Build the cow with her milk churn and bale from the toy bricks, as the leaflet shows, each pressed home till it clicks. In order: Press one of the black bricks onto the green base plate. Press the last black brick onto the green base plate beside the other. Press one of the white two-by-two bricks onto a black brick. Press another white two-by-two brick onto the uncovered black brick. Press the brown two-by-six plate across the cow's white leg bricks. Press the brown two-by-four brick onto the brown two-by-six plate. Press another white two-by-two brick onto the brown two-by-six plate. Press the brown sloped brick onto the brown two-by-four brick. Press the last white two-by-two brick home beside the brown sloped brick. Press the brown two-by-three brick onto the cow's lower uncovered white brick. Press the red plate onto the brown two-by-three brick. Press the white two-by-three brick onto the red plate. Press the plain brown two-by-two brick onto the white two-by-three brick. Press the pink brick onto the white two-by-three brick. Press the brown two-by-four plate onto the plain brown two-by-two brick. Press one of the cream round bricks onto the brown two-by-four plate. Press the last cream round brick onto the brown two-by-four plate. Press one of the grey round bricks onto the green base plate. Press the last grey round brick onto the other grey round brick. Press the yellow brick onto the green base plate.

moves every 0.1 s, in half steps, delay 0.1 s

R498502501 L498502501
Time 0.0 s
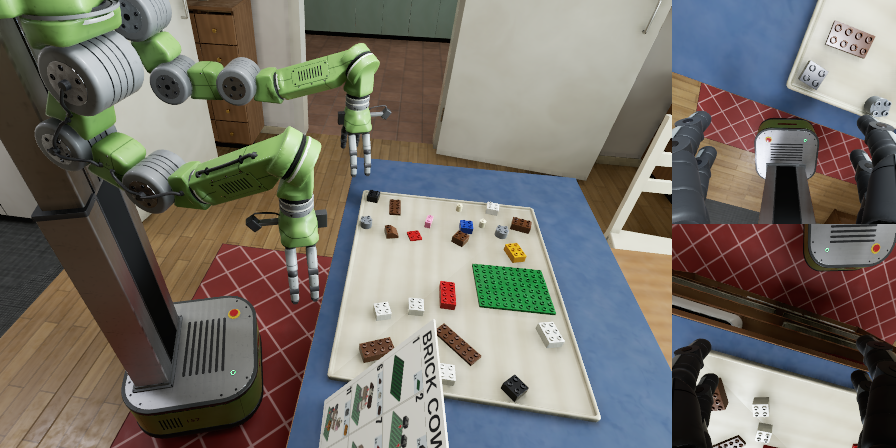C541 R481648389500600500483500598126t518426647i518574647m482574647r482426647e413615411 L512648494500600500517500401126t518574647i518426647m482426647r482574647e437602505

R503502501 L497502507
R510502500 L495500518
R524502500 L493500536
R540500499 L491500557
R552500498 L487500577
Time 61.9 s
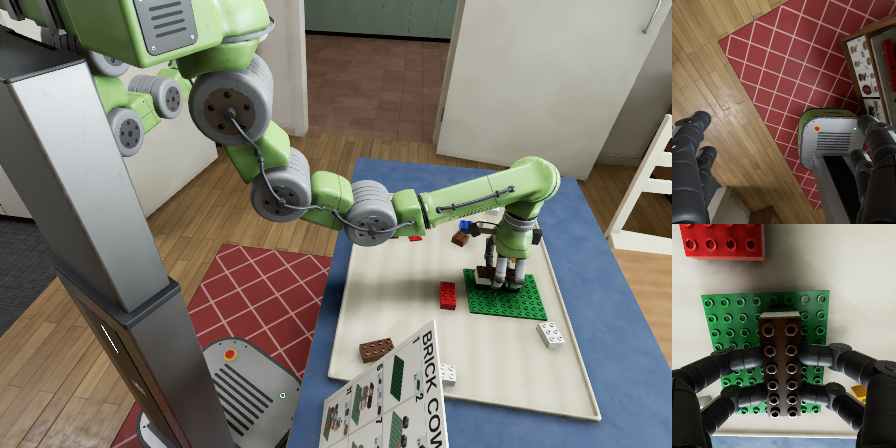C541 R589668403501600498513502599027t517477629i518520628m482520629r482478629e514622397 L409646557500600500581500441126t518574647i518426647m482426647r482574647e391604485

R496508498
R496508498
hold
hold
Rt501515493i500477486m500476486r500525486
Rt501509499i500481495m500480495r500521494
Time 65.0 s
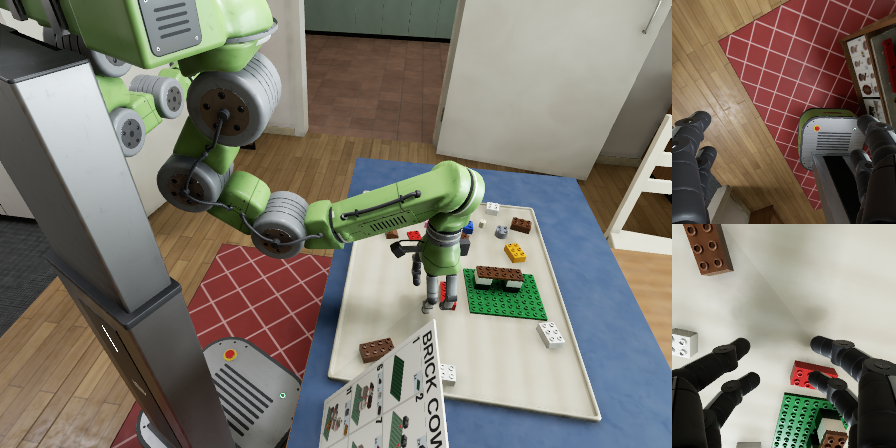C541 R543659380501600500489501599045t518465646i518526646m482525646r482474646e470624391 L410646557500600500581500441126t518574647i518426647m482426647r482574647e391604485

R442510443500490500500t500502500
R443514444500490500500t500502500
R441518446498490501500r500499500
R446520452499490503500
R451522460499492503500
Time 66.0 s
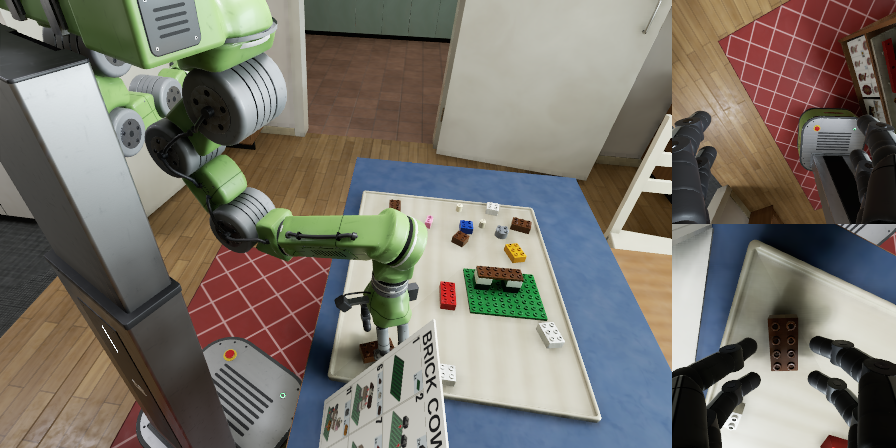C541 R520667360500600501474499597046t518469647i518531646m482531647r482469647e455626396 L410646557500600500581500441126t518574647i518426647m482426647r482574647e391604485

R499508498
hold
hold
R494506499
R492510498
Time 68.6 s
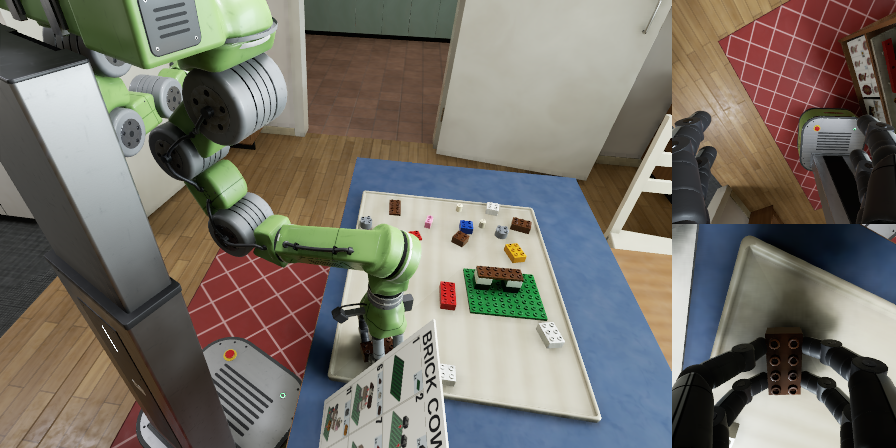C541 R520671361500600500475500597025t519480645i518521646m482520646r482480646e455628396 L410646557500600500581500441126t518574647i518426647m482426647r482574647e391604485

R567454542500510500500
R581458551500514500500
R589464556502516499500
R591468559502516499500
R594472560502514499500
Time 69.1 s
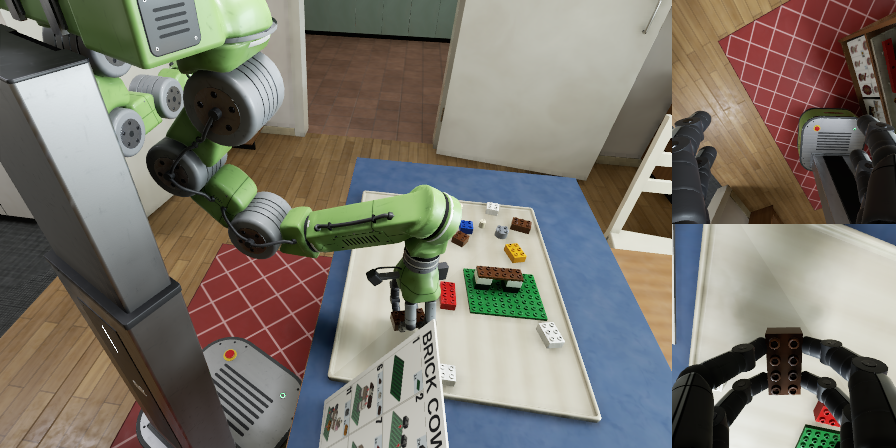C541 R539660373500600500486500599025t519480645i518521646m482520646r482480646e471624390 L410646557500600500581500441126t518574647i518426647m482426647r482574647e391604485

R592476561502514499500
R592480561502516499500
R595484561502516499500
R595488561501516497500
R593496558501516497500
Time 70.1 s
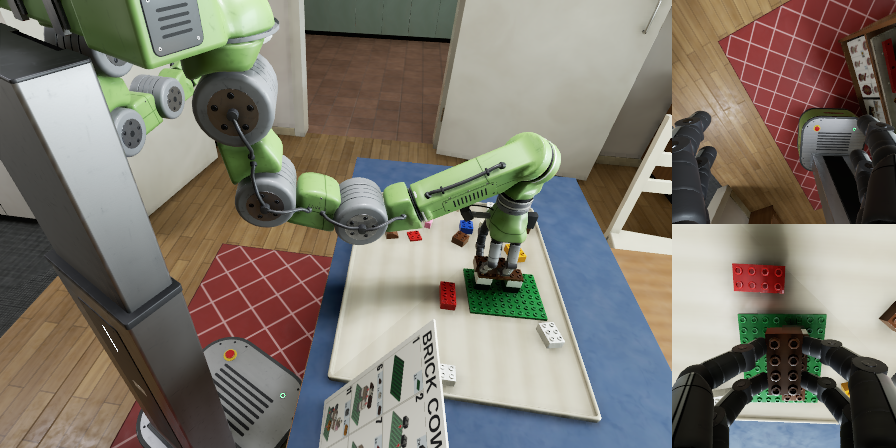C541 R583656402499600500510500599025t519480645i518521646m482520646r482480646e512620396 L410646557500600500581500441126t518574647i518426647m482426647r482574647e391604485

R506520501
hold
hold
hold
hold
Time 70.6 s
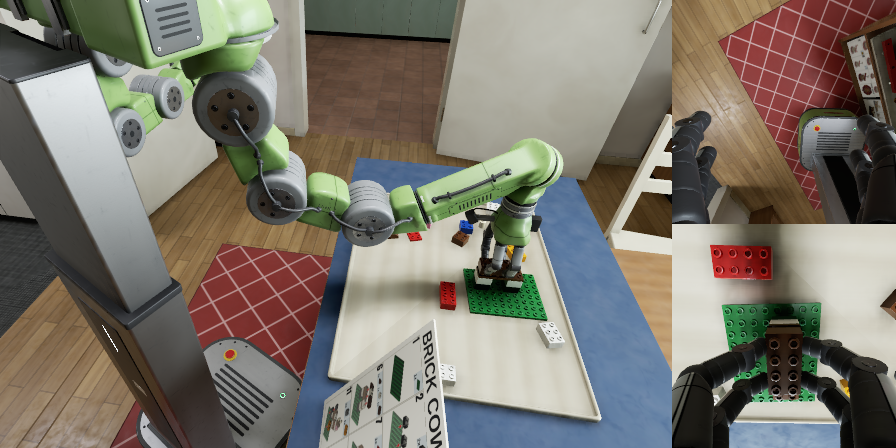C541 R585659403500600500511500599025t519480645i518521646m482520646r482480646e512621396 L410646557500600500581500441126t518574647i518426647m482426647r482574647e391604485

R498504501500498500500
hold
R498506501
R499506498
R499510498
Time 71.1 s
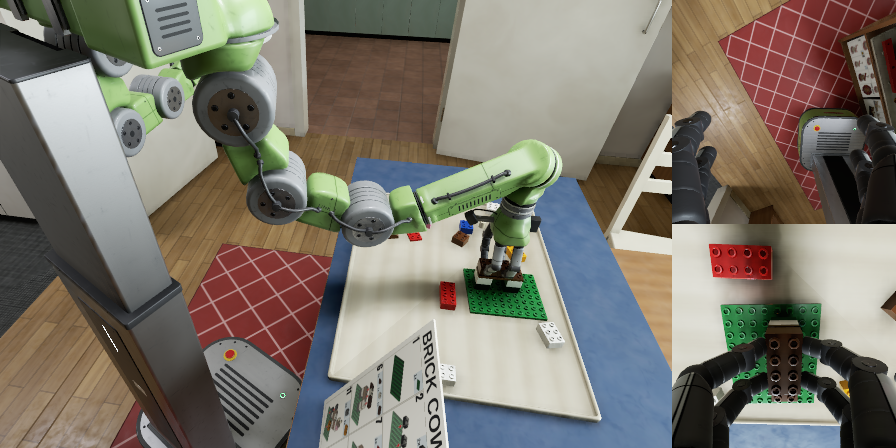C541 R585660403500600500510500599025t519480645i518521646m482520646r482480646e512622396 L410646557500600500581500441126t518574647i518426647m482426647r482574647e391604485

R499516498
R496524498
R494534499
R494540499
R494538499
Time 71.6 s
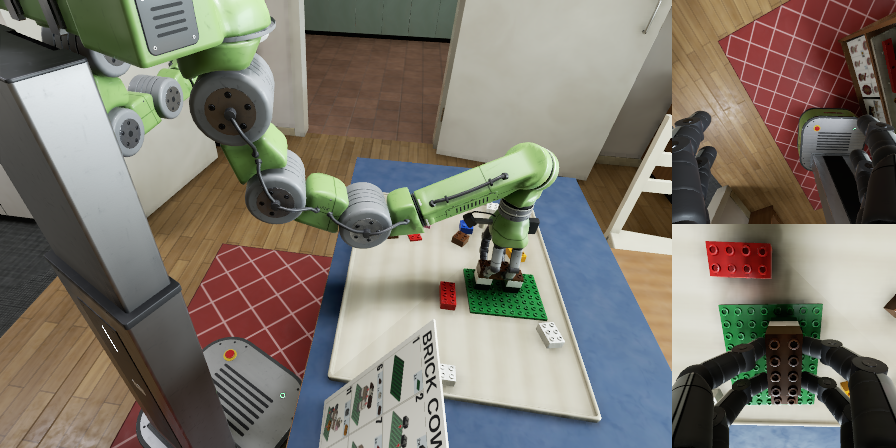C541 R585661403501600500510500599024t519480645i518521645m482520646r482480645e511623396 L409646557500600500581500441126t518574647i518426647m482426647r482574647e391604485

hold
hold
R496524498t500524489i500466483m500465482r500535482
R496514498t500508497i500487496m500487496r500513496
R497508499t500499500i500500501m500500501r500500501
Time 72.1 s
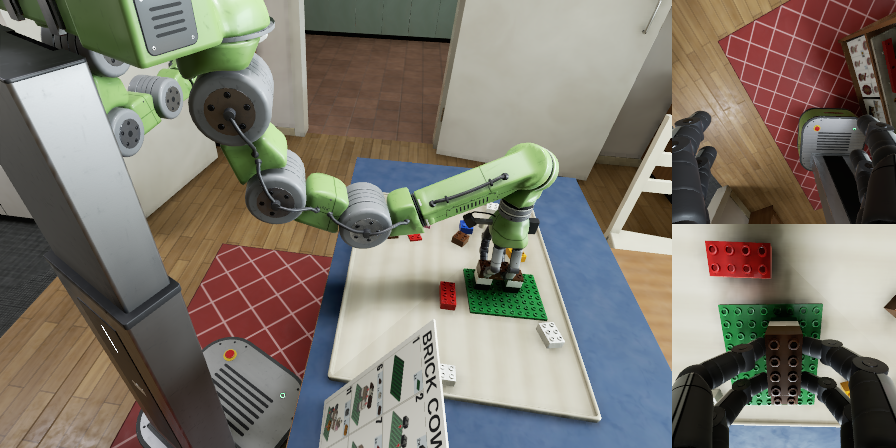C541 R585661403501600500510500599025t519480645i518521645m482520646r482479646e512623396 L410646557500600500581500441126t518574647i518426647m482426647r482574647e391604485

R496506498t500499500i500501500m500501500r500499500
R496504498t500499500i500501500m500501500r500499500
Rt500499500i500501500m500501500r500499500
R497500499t500495500i500505500m500506500r500495500
R498494497t500493501i500507500m500508500r500493500
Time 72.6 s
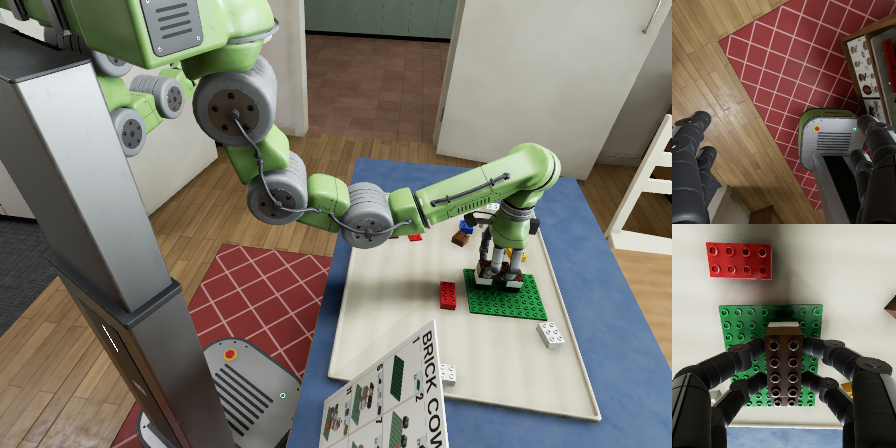C541 R585661403500600500510500599032t519476646i518524646m482524646r482476646e511623396 L410646557500600500581500441126t518574647i518426647m482426647r482574647e391604485

R496478493t500495501m500506500r500495500
R490466482i500503500
R476462458t500499500
R462468429500502500500
R453480409
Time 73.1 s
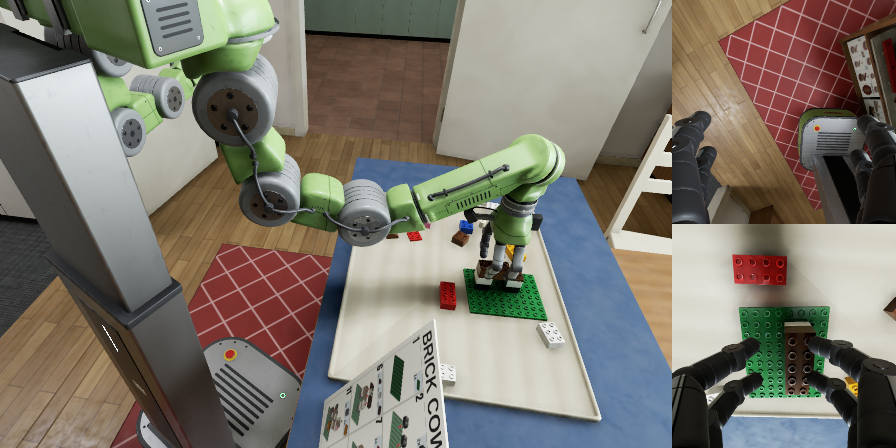C541 R581653395501600500511500599043t519471646i518530646m482530646r482471646e508619393 L410646557500600500581500441126t518574647i518426647m482426647r482574647e391604485

R448496402501502502500
R447508401501502502500
R449514399498504501500
R450522401
R448526402498502501500
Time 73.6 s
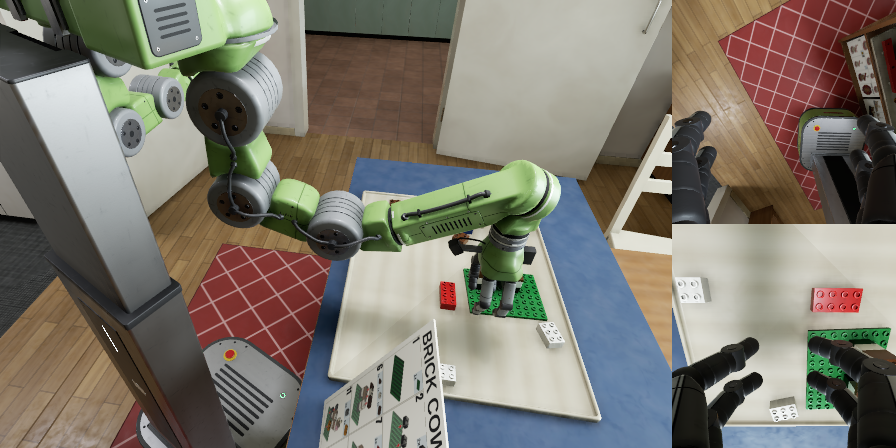C541 R569654372501600500513499599043t519470646i518530646m482530646r482471646e499620386 L410646557500600500581500441126t518574647i518426647m482426647r482574647e391604485

R449532404498502501500
R453536409498504501500
R461544425
R468546442
R480542463
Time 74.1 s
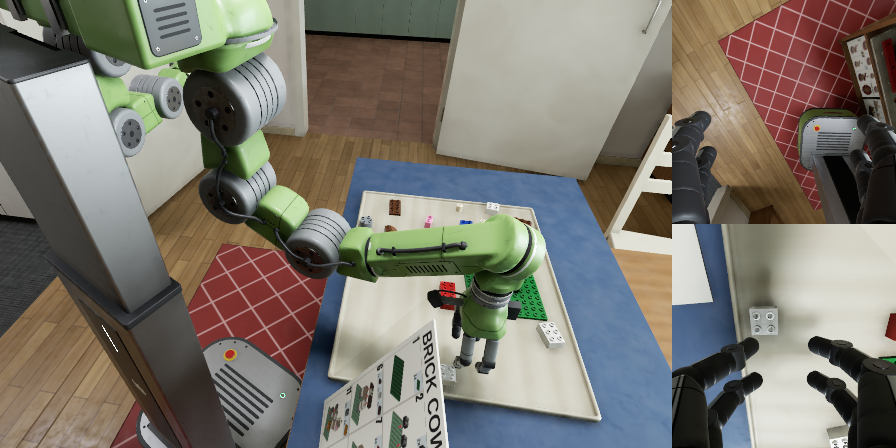C541 R558662351500600501515499599043t519470646i518530646m482530646r482471646e491625380 L410646557500600500581500441126t518574647i518426647m482426647r482574647e391604485

R489536481
R496522493
R496510498
hold
hold
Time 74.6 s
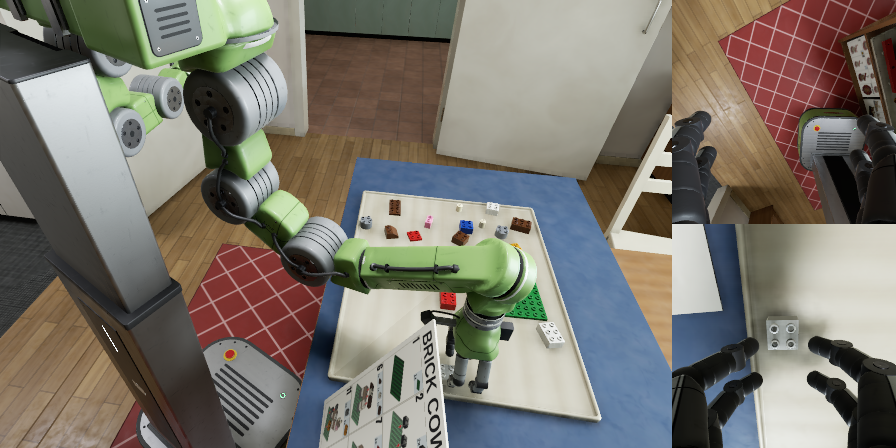C541 R556668347500600500515500599043t519470646i518530646m482530646r482471646e489629379 L410646557500600500581500441126t518574647i518426647m482426647r482574647e391604485

R494506499t500502500i500498500m500497500r500502500
R492510498t500504499i500495499m500494499r500505499
R492518498t500514496i500481495m500480494r500520494
R496522498t500501500i500498500m500497500r500502500
R499522498i500504502m500505502r500495502
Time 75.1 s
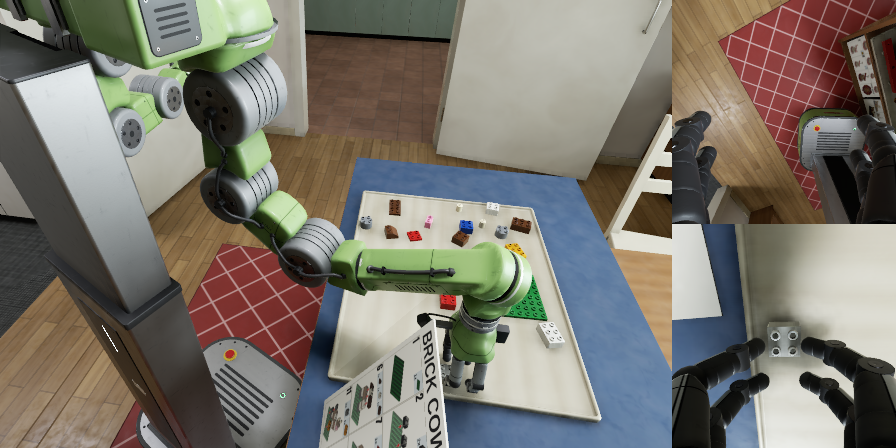C541 R554670347500600500515500599024t519479644i518519644m482518644r482482644e488630379 L410646557500600500581500441126t518574647i518426647m482426647r482574647e391604485

R499520498m500510503
Ri500505502
R499506498i500502500
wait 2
Rt500502501i500497500m500497500r500503500
Rt500504501i500495500m500495500r500505500
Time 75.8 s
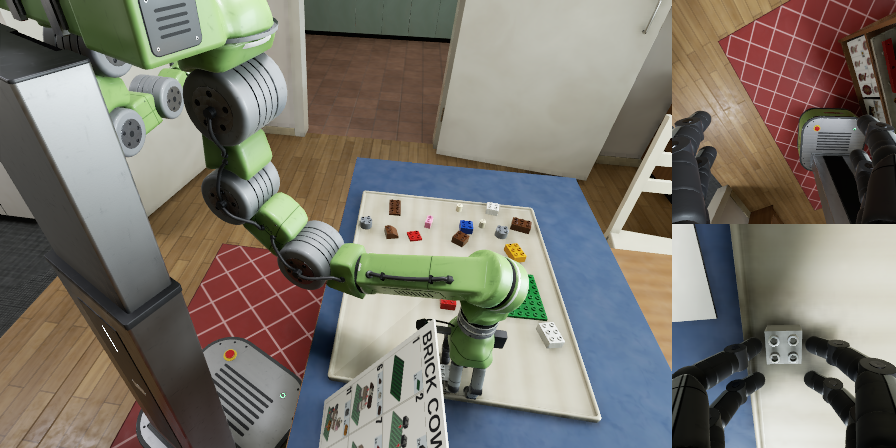C541 R554673347500600500515500599037t519474646i518527646m482527647r482473647e487632379 L410646557500600500581500441126t518574647i518426647m482426647r482574647e391604485

Rt500504500r500505500
Rt500506500i500495500m500495500r500505500
Rt500506500i500495500m500495500r500505500
Rt499500500i500501500m500495500r500505500
Rt500499499m500495500r500505500
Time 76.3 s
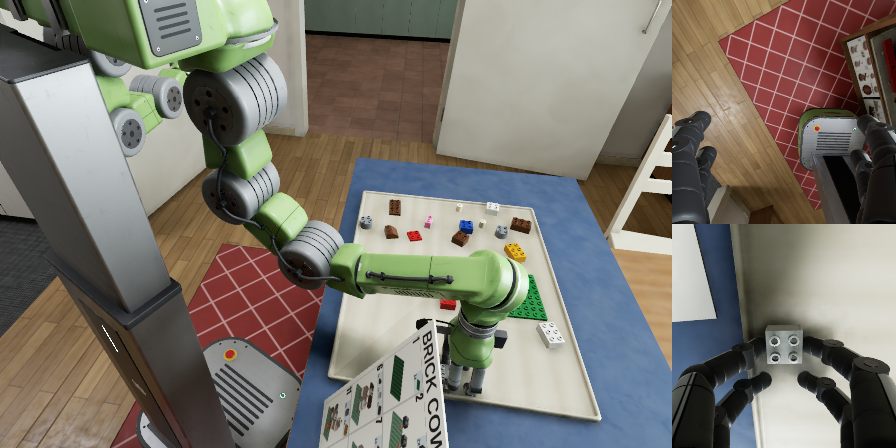C541 R555673347500600500515500599028t519479647i518523647m482520647r482480647e487632379 L410646557500600500581500441126t518574647i518426647m482426647r482574647e391604485

Rm500495500r500505500
Ri500499500m500495500r500505500
Rm500495500r500505500
Rm500495500r500506500
Rm500495500r500506500
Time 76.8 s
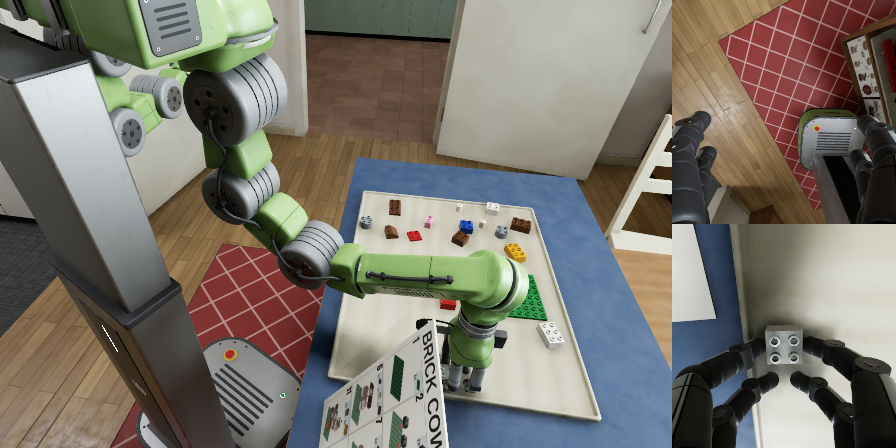C541 R555673347500600500515500599031t519477646i518524647m482512647r482488647e487632379 L410646557500600500581500441126t518574647i518426647m482426647r482574647e391604485

Rm500495500r500506500
Rm500495500r500506500
Ri500498499m500499499r500502499
Rt500513496i500480493m500483491r500517490
Rt500525489i500464482m500468478r500532477
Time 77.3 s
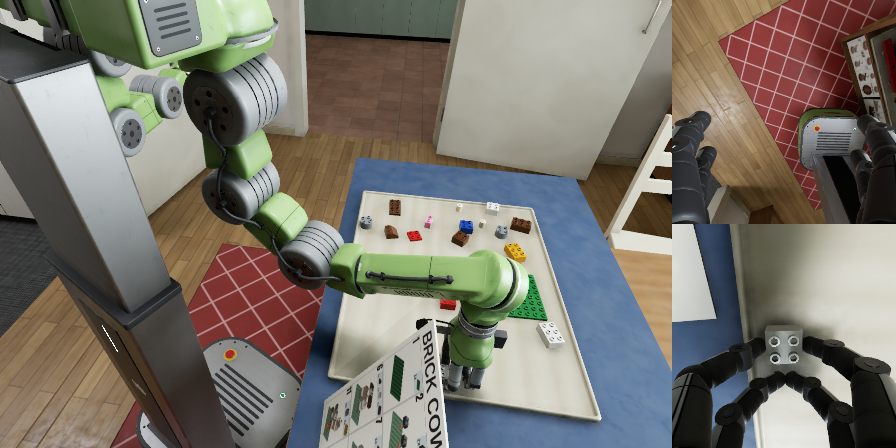C541 R555673347500600500515500599027t519478646i518522646m482507646r482495646e487632379 L410646557500600500581500441126t518574647i518426647m482426647r482574647e391604485

Rt500533483i500456474m500459468r500540467
R498500501r500539469
R504486507
R514468517
R534456532
R554452548
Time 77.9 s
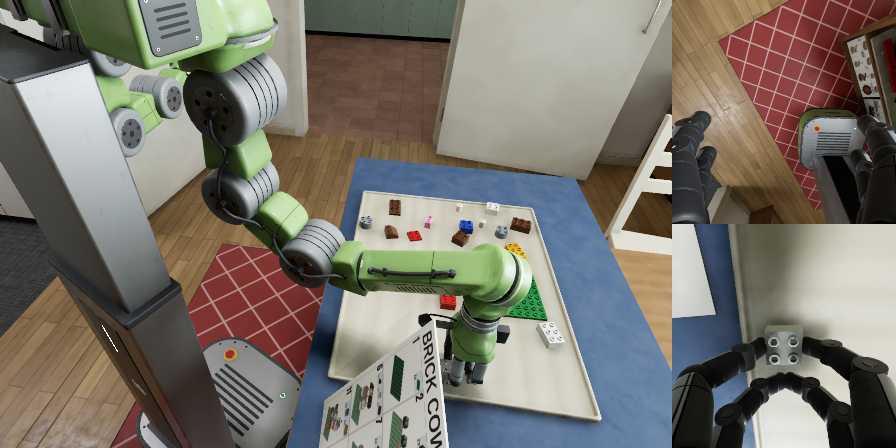C541 R557669349500600500515500599025t519480646i518521645m482505645r482496645e490629380 L410646557500600500581500441126t518574647i518426647m482426647r482574647e391604485

R571454558500498500500
R580460561
R585466561502498499500
R585470561502498499500
R583474565
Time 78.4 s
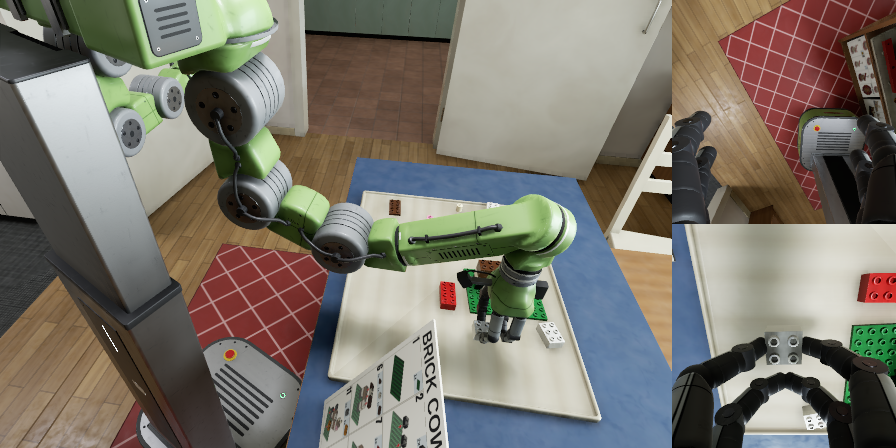C541 R576658364499600500514500599025t519480646i518521645m482505645r482496645e507620382 L410646557500600500581500441126t518574647i518426647m482426647r482574647e391604485

R582478570
R576482576501498497500
R571486583
R558494589501498497500
R545502591
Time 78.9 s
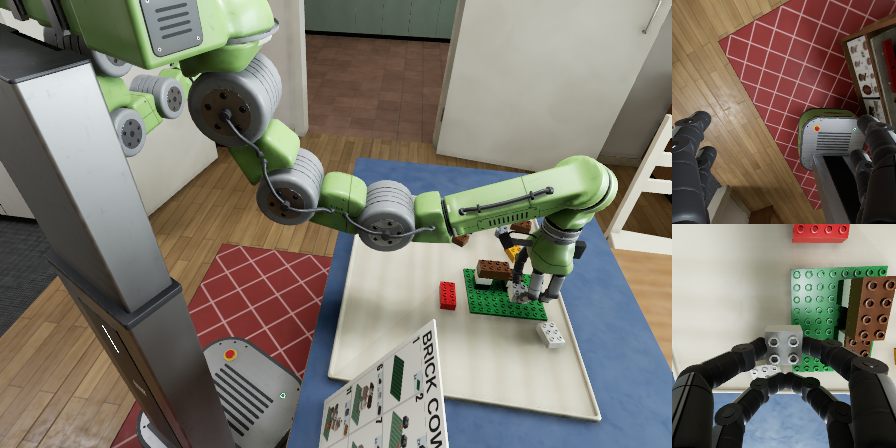C541 R595653381499600500513500599025t519480646i518521645m482505645r482496645e521614387 L410646557500600500581500441126t518574647i518426647m482426647r482574647e391604485

R528514580
R515524565
R506530542
R500528522502498499500
R498516508
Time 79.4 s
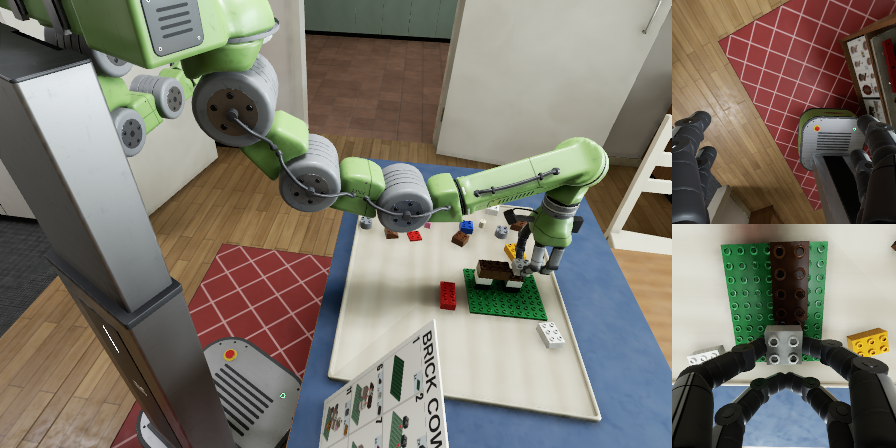C541 R602657400499600499512501599025t519480646i518521645m482505645r482496645e527612396 L410646557500600500581500441126t518574647i518426647m482426647r482574647e391604485

Re494482502
R497502499
hold
Re497488499
hold
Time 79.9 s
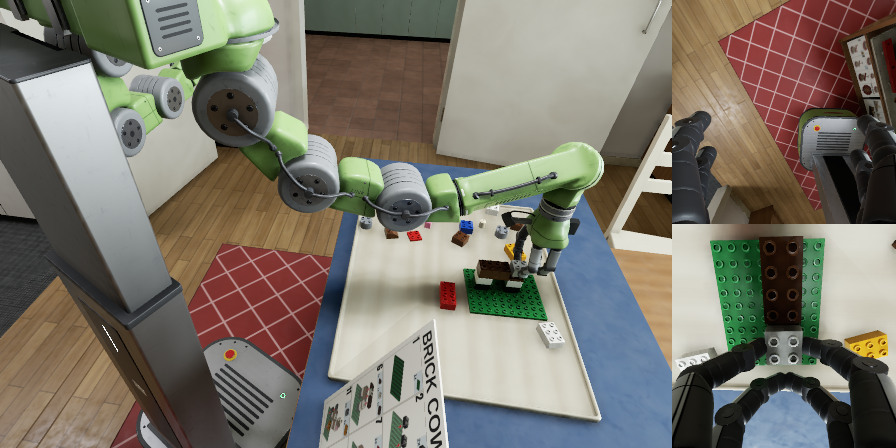C541 R603659401500600500511500599025t519480646i518521645m482505645r482496645e527611396 L410646557500600500581500441126t518574647i518426647m482426647r482574647e391604485

hold
R494500499
R492502498
R493502500
hold
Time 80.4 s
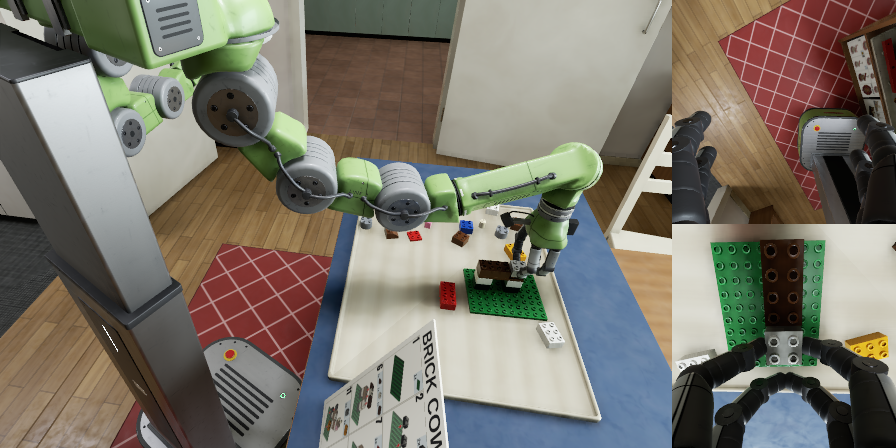C541 R602659401500600500511500599025t519480646i518521645m482505645r482496645e526612396 L410646557500600500581500441126t518574647i518426647m482426647r482574647e391604485

R497502499
hold
R497506499
R497508499
R497512499
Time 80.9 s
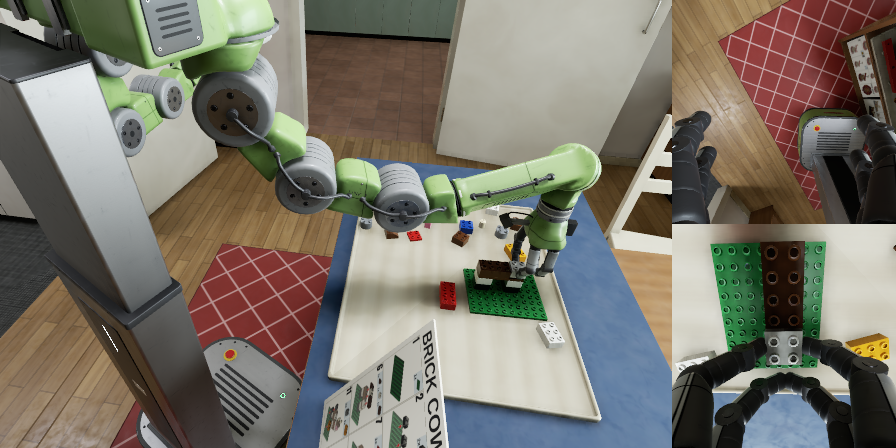C541 R602660401500600500511500599025t519480645i518521645m482505645r482496645e526612396 L410646557500600500581500441126t518574647i518426647m482426647r482574647e391604485

R497518499
R496524501
R494526499500500500500
R494522499
hold
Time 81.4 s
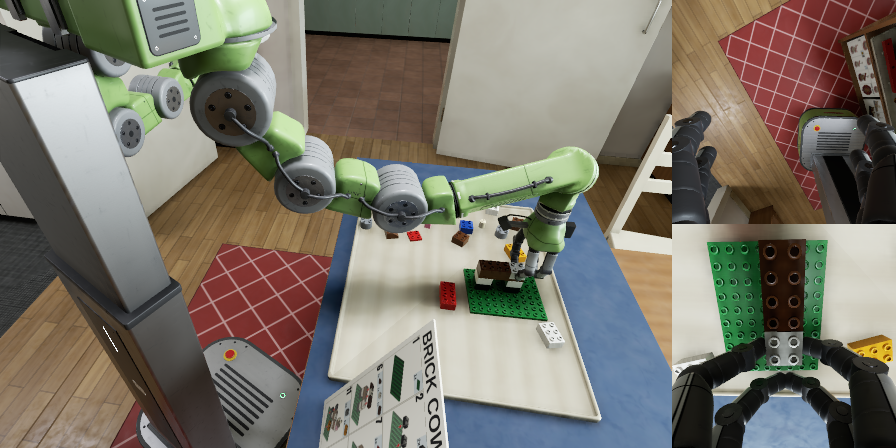C541 R602661401500600500511500599024t519480645i518521645m482505645r482496645e526612396 L410646557500600500581500441126t518574647i518426647m482426647r482574647e391604485

R496522501
hold
Rt500524489i500466484m500469479r500531479
R497516499t500508497i500487496m500488494r500512494
R497508499t500499500i500500501m500500501r500499500
R497506499t500499500i500501500m500501500
R497504499t500499500i500501500m500501500r500499500
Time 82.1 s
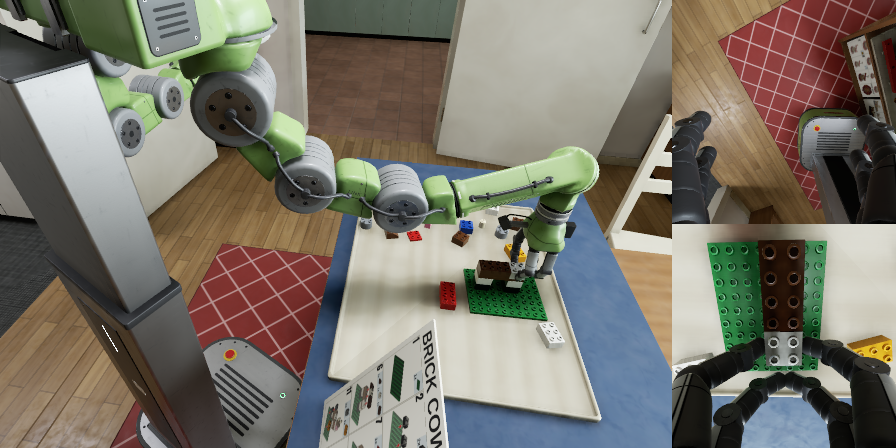C541 R602661401500600500511500599028t519478645i518522646m482507646r482494646e526612396 L410646557500600500581500441126t518574647i518426647m482426647r482574647e391604485

R497498499t500499500i500502500m500502499r500499499
Rt500495500i500505500m500507500r500494500
R497496499t500488501i500511501m500518501r500482501
R497494499t500490501i500509500m500519501r500479501
R492478503t500496501i500504501m500515501
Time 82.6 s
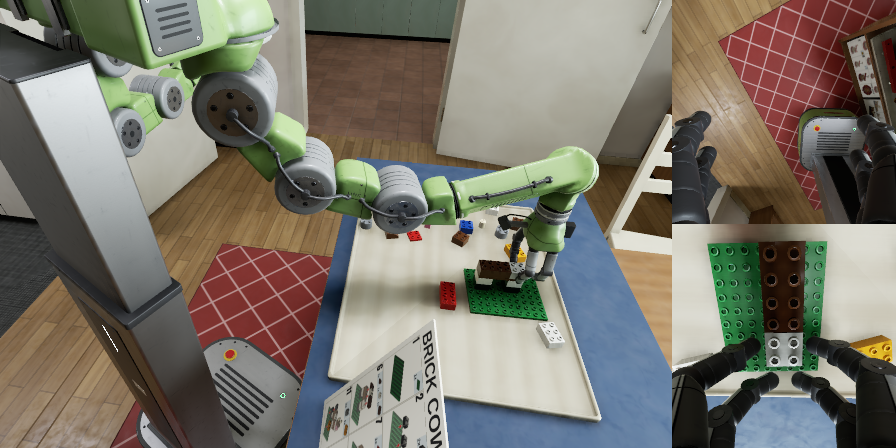C541 R601661401500600500511500599048t519467646i518532646m482522646r482479646e525612396 L410646557500600500581500441126t518574647i518426647m482426647r482574647e391604485

R483462511t500501500i500499500
R460454530500496500500t500503500i500497500r500496500
R433460548500494500500t500503500
R413474561500492500500
R408488567500490500500
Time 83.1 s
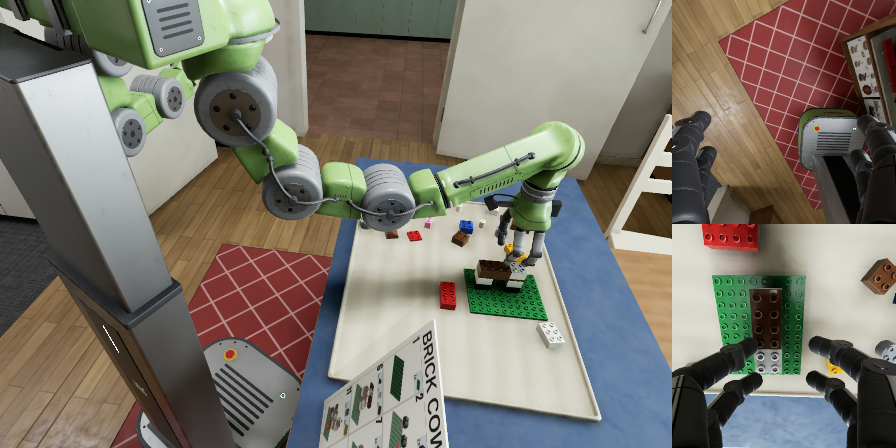C541 R590651410501600500508500600044t519470647i518530646m482529647r482471646e516614399 L410646557500600500581500441126t518574647i518426647m482426647r482574647e391604485

R405500570499490503500
R406508569499490503500
R406514569499492503500
R408518567499492503500
R406524569501492504500
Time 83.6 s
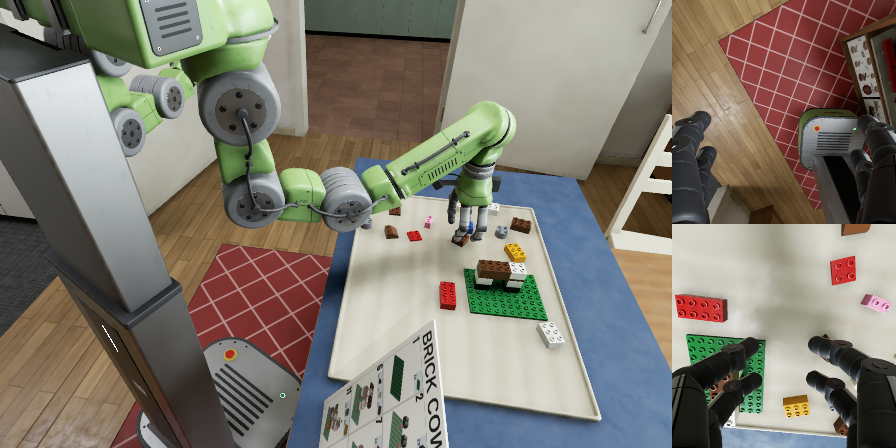C541 R566652427501600500500500600043t519470647i518530646m482529647r482470646e497620404 L410646557500600500581500441126t518574647i518426647m482426647r482574647e391604485

R406528569502490503500
R410534566501490502500
R416540562501492502500
R428548551499494503500
R443550541501494502500
